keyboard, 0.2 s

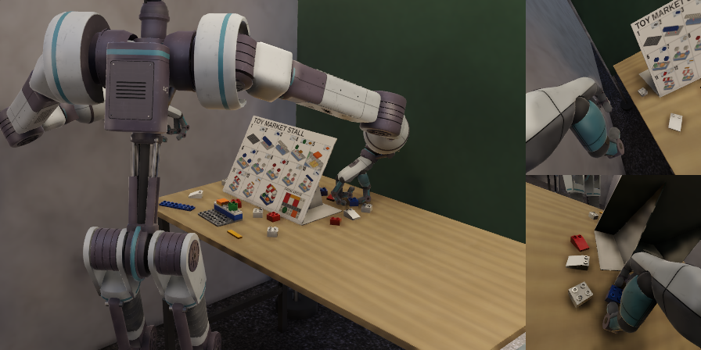R 309 826 2132, 4 99 -12, -99 2 -17, 23, tips 24 28 133, 25 89 135, 8 54 93. L -337 654 2337, 6 99 -11, -75 -3 -66, 24, tips 24 -27 133, 25 -89 135, 9 -55 92. Base. Camera 826, 0 32 95, 100 0 0

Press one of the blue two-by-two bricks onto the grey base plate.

-
